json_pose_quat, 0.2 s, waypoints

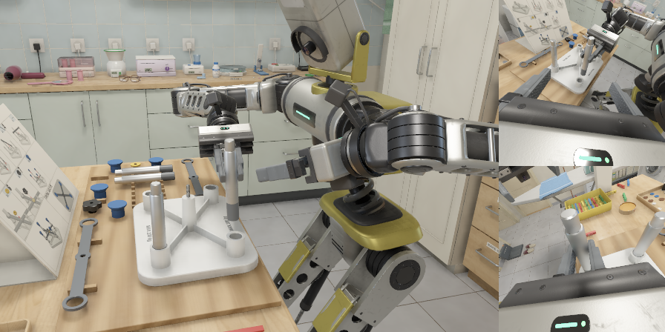R 311 120 202, 11 90 -43, 99 -15 -5, 23. L 257 286 276, 37 -83 -41, -91 -41 0, 110. Base. Camera 507 854 507, -28 -89 -35, -96 30 2
{"right": {"position": [0.311, 0.120, 0.202], "rotation": [0.365, -0.647, -0.543, -0.393], "gripper": 0.023}, "left": {"position": [0.257, 0.286, 0.276], "rotation": [0.297, 0.704, -0.456, 0.456], "gripper": 0.110}, "base": [0.000, 0.000, 0.000]}

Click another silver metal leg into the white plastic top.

{"right": {"position": [0.305, 0.133, 0.193], "rotation": [0.373, -0.617, -0.557, -0.412], "gripper": 0.000}}
